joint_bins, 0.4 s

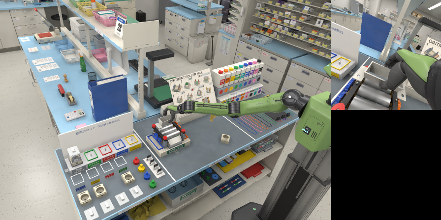R joints 31 47 57 -64 73, 539 -679 205, 25 -16 -95, 7 -98 19, 41, tips 15 18 124, 23 75 125, 6 74 125, -10 43 55. Torso joints 852. Base. Camera 1200 436 1209, -40 -70 -58, -88 46 5

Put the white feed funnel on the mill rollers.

128 124 114 144 129 70 128 128 128 128 128 128 128 128 128 128 128 128 128 128 128 128
